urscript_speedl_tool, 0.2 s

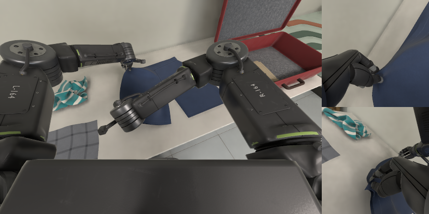R -164 436 208, -12 99 0, -47 -6 88, 0, tips 11 40 101, 17 50 106, 1 49 105, -11 43 103, -24 43 92. L -191 483 546, -19 98 1, 20 4 -98, 0, tips 14 -34 105, 18 -47 106, 4 -45 106, -10 -39 103, -24 -40 92. Base. Head 0 60. Camera 1313, 0 87 50, 100 0 0

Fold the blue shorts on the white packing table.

speedl(in_tool([-0.046, -0.003, -0.115, -0.10, 0.20, -0.06]), a=5) # right
rq_move(255) # right
set_thumb([0.000, 0.000, 0.000]) # right
set_index([0.000, 0.000, 0.000]) # right
set_middle([0.000, 0.000, 0.000]) # right
set_ring([0.000, 0.000, 0.000]) # right
set_little([0.000, 0.000, 0.000]) # right
speedl(in_tool([0.013, -0.005, -0.053, 0.08, -0.18, -0.01]), a=5) # left
rq_move(255) # left
set_thumb([0.000, 0.000, 0.000]) # left
set_index([0.000, 0.000, 0.000]) # left
set_middle([0.000, 0.000, 0.000]) # left
set_ring([0.000, 0.000, 0.000]) # left
set_little([0.000, 0.000, 0.000]) # left
set_base([0.000, 0.000, 0.00])
set_head([0.00, 0.00])
